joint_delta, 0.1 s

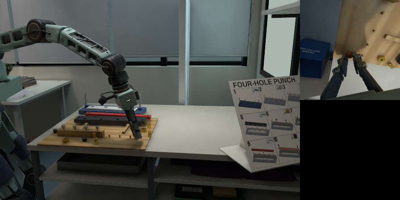R joints 29 72 -3 43 18 55 124, 694 -317 52, 25 9 -96, -30 95 1, 17. Torso joints 391. Base. Camera 684 -1317 439, 6 97 -25, 100 -7 -2

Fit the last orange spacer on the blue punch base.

R477417509642498446468483 B500500500
